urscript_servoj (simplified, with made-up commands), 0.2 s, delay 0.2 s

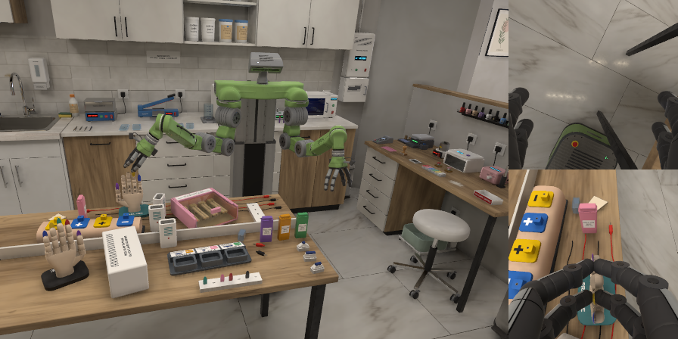R joints 46 16 82 28 14 -115 160, 424 -698 239, 5 -63 -78, -100 -7 -1, 0, tips 19 -5 146, 18 8 146, -18 7 146, -18 -8 146. L joints 12 -12 93 47 124 146 -131, 542 282 141, 27 2 -96, 45 -89 10, 126, tips 18 74 147, 18 -74 147, -18 -74 147, -18 74 147. Torso joints 619. Base. Camera 1934 -504 836, -90 23 -38, 23 97 5
right: servoj([0.8034, 0.2791, 1.4377, 0.4905, 0.2524, -2.0072, 2.7866])
right: rq_move(255)
right: set_thumb([0.019, -0.005, 0.146])
right: set_index([0.018, 0.008, 0.146])
right: set_middle([-0.018, 0.007, 0.146])
right: set_ring([-0.018, -0.008, 0.146])
left: servoj([0.2018, -0.2168, 1.6224, 0.8139, 2.1590, 2.5424, -2.2948])
left: rq_move(0)
left: set_thumb([0.018, 0.074, 0.147])
left: set_index([0.018, -0.074, 0.147])
left: set_middle([-0.018, -0.074, 0.147])
left: set_ring([-0.018, 0.074, 0.147])
set_torso([0.619])
set_base([0.000, 0.000, 0.0000])

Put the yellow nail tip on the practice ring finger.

right: servoj([0.8033, 0.2702, 1.4359, 0.4948, 0.2482, -1.9992, 2.7847])
right: set_thumb([0.019, -0.002, 0.145])
right: set_index([0.018, 0.003, 0.144])
right: set_middle([-0.018, 0.003, 0.145])
right: set_ring([-0.018, -0.003, 0.144])
set_base([0.000, 0.000, 0.0001])
